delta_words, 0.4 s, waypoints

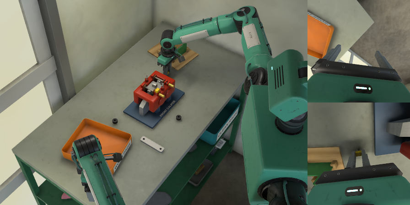R 67 1381 1447, -1 100 1, -58 1 -81, 19. L -207 1212 709, 0 100 0, -6 0 -100, 110. Base. Camera 1415, 0 74 67, 100 0 0

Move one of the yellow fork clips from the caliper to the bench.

R down 2 tipaway 0 open 16 L away 1 tipaway 0 B500500500
